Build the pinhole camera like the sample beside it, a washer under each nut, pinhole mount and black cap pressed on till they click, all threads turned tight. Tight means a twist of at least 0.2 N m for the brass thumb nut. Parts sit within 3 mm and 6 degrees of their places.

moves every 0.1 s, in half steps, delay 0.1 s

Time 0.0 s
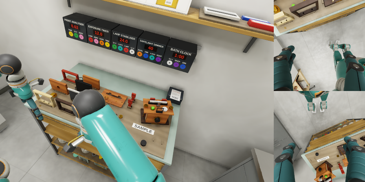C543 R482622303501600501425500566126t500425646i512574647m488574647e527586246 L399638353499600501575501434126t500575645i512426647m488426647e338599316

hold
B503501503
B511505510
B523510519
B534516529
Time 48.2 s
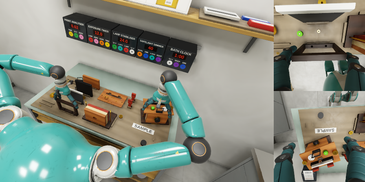C543 R549648372500600500405500532126t500425646i512574647m488574647e570614304 L413679400500600500591500459126t500578643i512435647m488420643e338614398

Li500512500m500498499
Lt500493504i500502500m500502501
Lt500483507i500505501m500509504
Lt500489504i500503500m500504502
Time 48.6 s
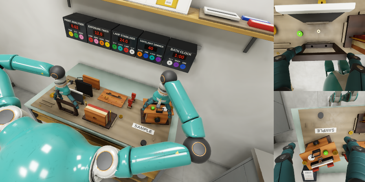C543 R549648372500600500405500532126t500425646i512574647m488574647e570614304 L413679399500600500591500459126t500582642i512447647m488419642e338614398

Lt500496502m500499500
Li500503499
Lt500494502i500502500m500506502
Lt500485504i500507500m500512505
Lt500477505i500512500m500518506
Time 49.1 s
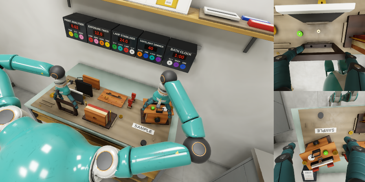C543 R549648372500600500405500532126t500425646i512574647m488574647e570614304 L413679400501600500591499459124t500575645i512451647m488417642e338614398

Lt500478505i500512500m500519507
L500496500t500478504i500510500m500524509
L500472500t500480503m500527510
L500446500t500481503
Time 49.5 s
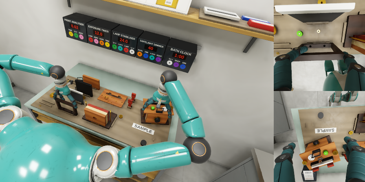C543 R549648372500600500405500532126t500425646i512574647m488574647e570614304 L413678399501600500591499459113t500569646i512462647m488416641e338614398

L500430500t500483503m500527511
L500424500
L502422499m500529511e507472490
L503422500m500531511
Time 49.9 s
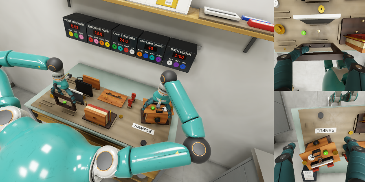C543 R549648372500600500405500532126t500425646i512574647m488574647e570614304 L413665400501600500591499460111t500568646i512465647m488414641e338610396

L510420500
L522420499
L543428498t500483503m500529510
L566438498e570458517
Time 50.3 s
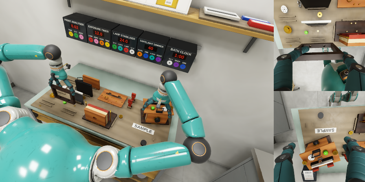C543 R549648372500600500405500532126t500425646i512574647m488574647e570614304 L415648399501600500591499459112t500569646i512465647m488415641e342604395

L588456497e589456519
L602472496
L608482494
L611486495m500529510
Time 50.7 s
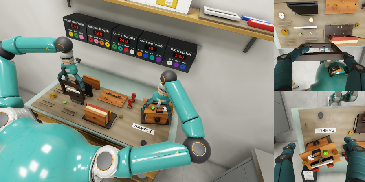C543 R549648372500600500405500532126t500425646i512574647m488574647e570614305 L432637399500600500591500460112t500570645i512465647m488416641e360596399

L609492496e605478504
L602500496
L588518497
L570538497
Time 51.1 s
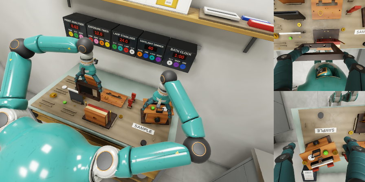C543 R549648372500600500405500532126t500425646i512574647m488574647e570614305 L456635398500600500591500459112t500570645i512465647m488416641e383592401

L546552498
L527558500
L512558499m500530510
L504556499
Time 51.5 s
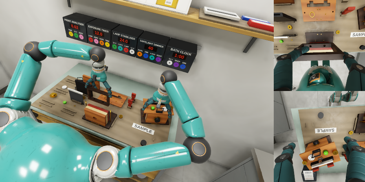C543 R549648372500600500405500532126t500425646i512574647m488574647e570614305 L467646398500600500591500460112t500570645i512465647m488416641e393595403

L500556500e500514510
L500554500
L500552500
L498554501
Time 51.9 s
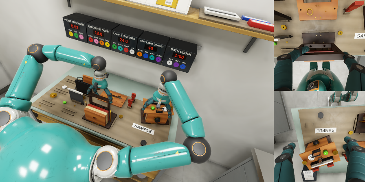C543 R549648372500600500405500532126t500425646i512574647m488574647e570614304 L468658397500600500591500460112t500570645i512465647m488416641e394599406

L498552501
L500546500
L502528499
hold
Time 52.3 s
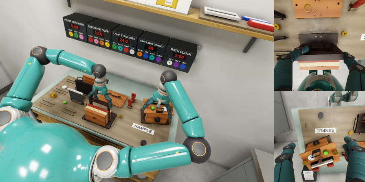C543 R549648372500600500405500532126t500425646i512574647m488574647e570614304 L467669398500600500591500459112t500570645i512465647m488416641e394604408

hold
Lt500483504m500531511
hold
L500502490
L498506481
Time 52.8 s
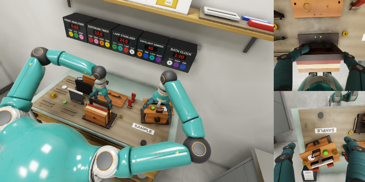C543 R549648372500600500405500532126t500425646i512574647m488574647e570614304 L468670397500600500591500460112t500570645i512465647m488416642e394604409

L499506486
L501506494
hold
L500506500
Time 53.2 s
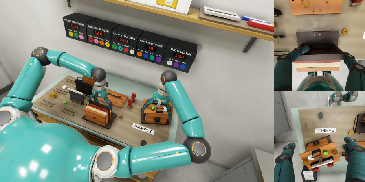C543 R549648372500600500405500532126t500425646i512574647m488574647e570614304 L468671395501600500591499459113t500571645i512465647m488417642e395604409

L500506500
L500508500
L500512500
L500516500
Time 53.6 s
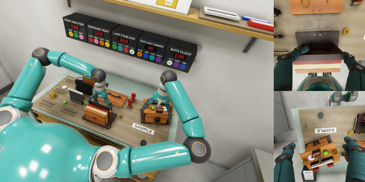C543 R549648372500600500405500532126t500425646i512574647m488574647e570614304 L468673395500600500591500459113t500571645i512465647m488417642e395605409

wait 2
L500500500
hold
Lt500487503m500523509
Lt500496502m500508504
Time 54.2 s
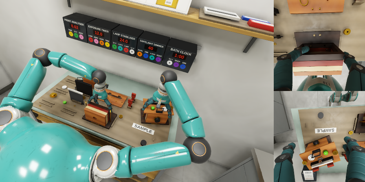C543 R549648372500600500405500532126t500425646i512574647m488574647e570614304 L468675395500600500591500459114t500572645i512465647m488416642e395606409

Lt500501500i500499500m500499500
Lt500502500i500497500m500498499
Lt500502500i500496500m500497498
Lt500503500i500495500m500497497
Lt500509497i500480500m500491492
Lt500515492i500465500m500484488
Lt500515491i500456493
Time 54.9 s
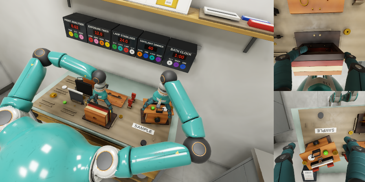C543 R549648372500600500405500532126t500425646i512574647m488574647e570614304 L468675395500600500591500459125t500577644i512458647m488411638e395606409

Lt500508495i500467491m500491494
Lt500501499m500500499
Lm500505503
Lm500507504
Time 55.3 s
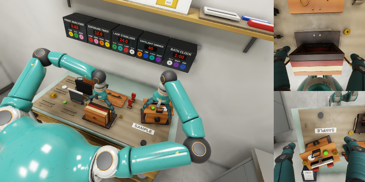C543 R549648372500600500405500532126t500425646i512574647m488574647e570614304 L468675395500600500591500459126t500590637i512416641m488398629e395606409

Lm500506503
L500496500m500506504
L500474503m500507505
L496450511m500507505e489476488
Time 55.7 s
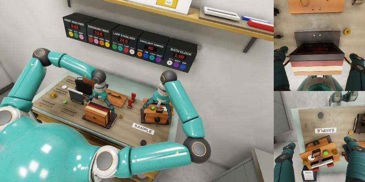C543 R549648372500600500405500532126t500425646i512574647m488574647e570614304 L467675395500600500591500459126t500588638i512413639m488407634e395606409

L483446535500498500500
L469458563500496500500
L459480583500494500500
L455496591500494500500
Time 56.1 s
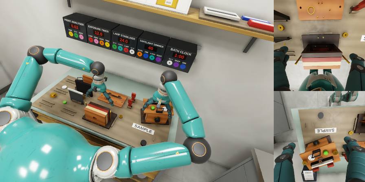C543 R549648372500600500405500532126t500425646i512574647m488574647e570614304 L464665402501600500592499461126t500588638i512413639m488413639e390603408

L458502594500494500500
L458502594501494502500
L458502594501494502500e474512505
L455502593501494502500e475512504
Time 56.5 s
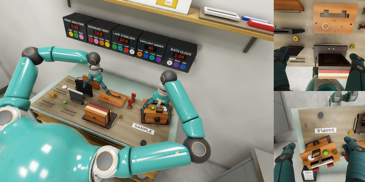C543 R549648372500600500405500532126t500425646i512574647m488574647e570614304 L455664422501600500594499465126t500588638i512413639m488413639e381607410

L455502593500494500500e484514505
L456504595500494500500e489516506
L458502594503494500500
L458502594503494500500
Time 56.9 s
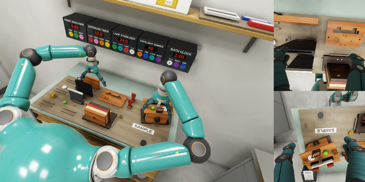C543 R549648372500600500405500532126t500425646i512574647m488574647e570614305 L445665442500600499595499469126t500588638i512413639m488414639e377610412

L458508591501494502500
L463514580500494500500
L477526552502496499500
L490538523503498500500
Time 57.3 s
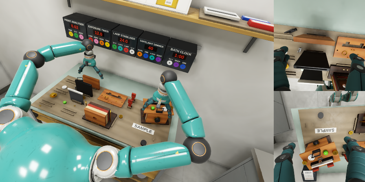C543 R549648372500600500405500532126t500425646i512574647m488574647e570614304 L436666461500600499596500474126t500588638i512413639m488414639e380615414

L498528507
hold
hold
hold
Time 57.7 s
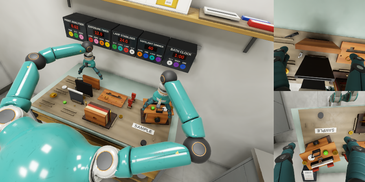C543 R549648372500600500405500532126t500425646i512574647m488574647e570614304 L434672465500600500597500474126t500588638i512413639m488414639e379617415

hold
L500518500
L500534500
L499536498
L499526498
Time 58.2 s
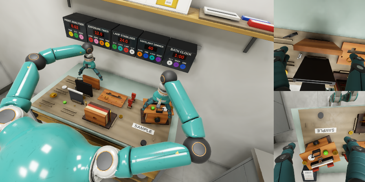C543 R549648372500600500405500532126t500425646i512574647m488574647e570614304 L434675465500600501597500474126t500588638i512413639m488414639e379619415

L500514500
hold
hold
Lt500494504i500506504m500504503
Lt500486508i500514508m500512508
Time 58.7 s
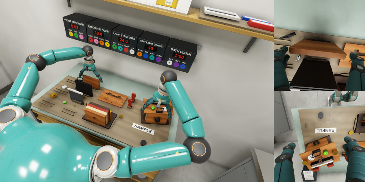C543 R549648372500600500405500532126t500425646i512574647m488574647e570614304 L434679464500600501597500474126t500588638i512413639m488414639e378620415

Li500514507m500512507
Lt500488504i500509503m500513505
Lt500498500i500499499m500514502
Lt500504498m500511501
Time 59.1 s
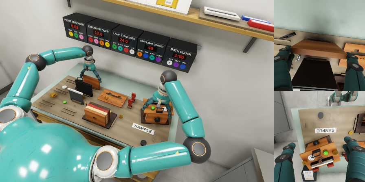C543 R549648372500600500405500532126t500425646i512574647m488574647e570614304 L434679464500600501597500474126t500578644i512422644m488425646e378620415

Lt500506497m500512500
Lt500505498i500499500m500512500
Lm500511500
Lm500511500
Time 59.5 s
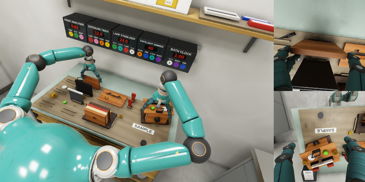C543 R549648372500600500405500532126t500425646i512574647m488574647e570614304 L434679464500600501597500474126t500582642i512419643m488441647e378620415

Lt500483507i500507503m500503501
Lt500488504i500505503m500502500
Lt500482503i500513504m500503500
Lt500493503i500508503m500505500
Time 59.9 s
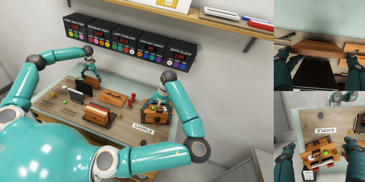C543 R549648372500600500405500532126t500425646i512574647m488574647e570614304 L434679464500600501597500474125t500576644i512420643m488448647e378620415

Lt500487505i500516506m500510500
Lt500481507i500522508m500514500
L500496500
L500476500t500478504i500525509m500510499
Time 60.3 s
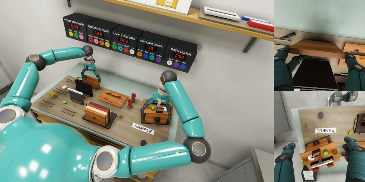C543 R549648372500600500405500532126t500425646i512574647m488574647e570614304 L434678464500600501597500474118t500573645i512419643m488458647e378620415

L500450500t500479504i500526509
L502430499t500481503m500503499
L502422499
L504420495e520460487
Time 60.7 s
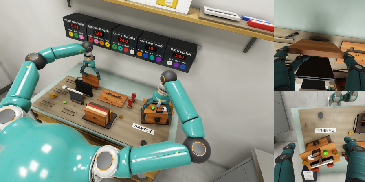C543 R549648372500600500405500532126t500425646i512574647m488574647e570614304 L434670464500600500597500474112t500570646i512417642m488467646e379617414

L508422487
L517424472
L525430456t500483504i500529510
L533442438
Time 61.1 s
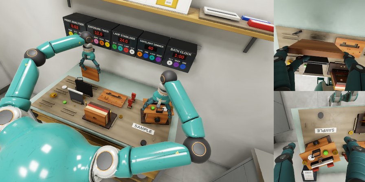C543 R549648372500600500405500532126t500425646i512574647m488574647e570614304 L436653461500600501597500475111t500571645i512417642m488467646e383609411

L543456423
L548468414i500531510
L552476409
L551480407
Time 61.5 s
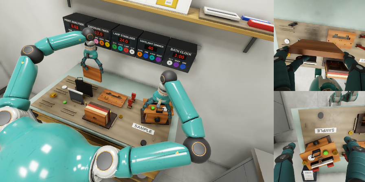C543 R549648372500600500405500532126t500425646i512574647m488574647e570614304 L445643446500600501597500475112t500571645i512417642m488467646e383603408

L551478407
L552478409e524472482
L552480409e529470478
L550486410
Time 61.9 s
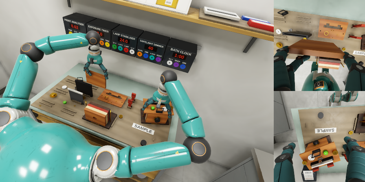C543 R549648372500600500405500532126t500425646i512574647m488574647e570614304 L456638426500600501597500475112t500571645i512417642m488467646e387597405

L547496415t500484504i500532510
L539516429
L529538446
L519552466
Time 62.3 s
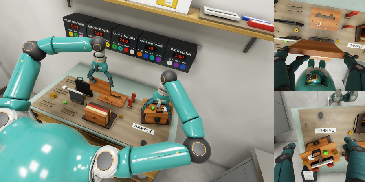C543 R549648372500600500405500532126t500425646i512574647m488574647e570614305 L466638408500600501597500474112t500572645i512418642m488467646e393593402

L511556482
L505556494
L502554499e498516511
L500552500i500532510e497514510
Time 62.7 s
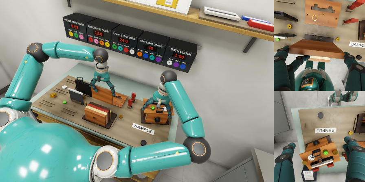C543 R549648372500600500405500532126t500425646i512574647m488574647e570614305 L469650403500600501597500474112t500572645i512418642m488467646e395597404

L500550500e498516511
L500552500e498518511
L500552500
L500550500
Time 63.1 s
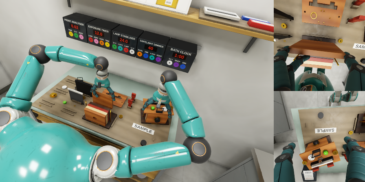C543 R549648372500600500405500532126t500425646i512574647m488574647e570614304 L469661403500600501597500474112t500573645i512419643m488467646e395600406

L500542500
L500526500
hold
hold
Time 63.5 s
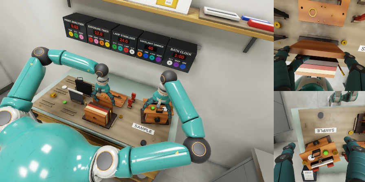C543 R549648372500600500405500532126t500425646i512574647m488574647e570614304 L469670403500600500597500474113t500573645i512419643m488467646e396604408

hold
L502500499t500484504i500532510
L504504499
L503508500
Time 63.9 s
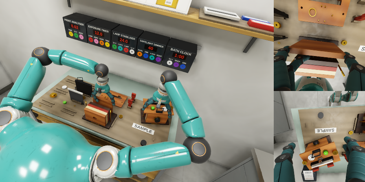C543 R549648372500600500405500532126t500425646i512574647m488574647e570614304 L469670403500600501597500474113t500573645i512419643m488467646e396604408

L500510500
L499508498
L500508500
L500512500
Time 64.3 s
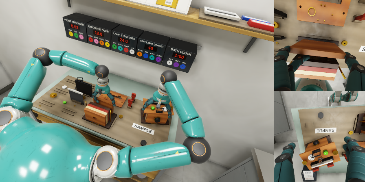C543 R549648372500600500405500532126t500425646i512574647m488574647e570614304 L470672403500600500597500474113t500574644i512420644m488467646e396605408

L500516500
hold
Li500532509
hold
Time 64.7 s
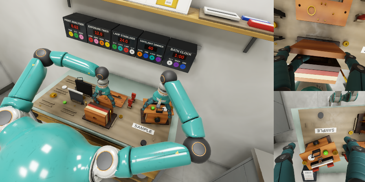C543 R549648372500600500405500532126t500425646i512574647m488574647e570614305 L470675403500600501597500474113t500574644i512420644m488467646e396606409

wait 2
L501500502t500487504i500524508
Lt500496501i500508503
L502500499t500501500i500499500m500499500
Lt500502500i500498499m500498500
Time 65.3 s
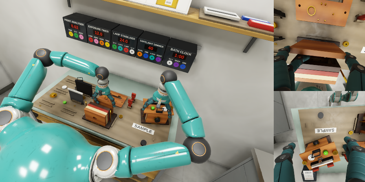C543 R549648372500600500405500532126t500425646i512574647m488574647e570614305 L470675403500600501597500474115t500575644i512419643m488467646e396606409

Lt500503500i500497498m500496500
Lt500504500i500497498m500495500
Lt500507498i500490492m500479501
Lt500513493i500483488m500464501
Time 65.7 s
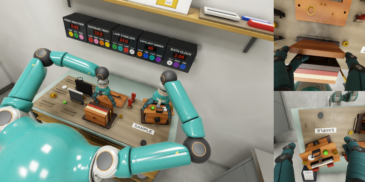C543 R549648372500600500405500532126t500425646i512574647m488574647e570614304 L470675403500600501597500474123t500579644i512415641m488463646e396606409

Lt500510493m500461496
Lt500503497i500494495m500468493
Lt500497501i500502501
Li500507504
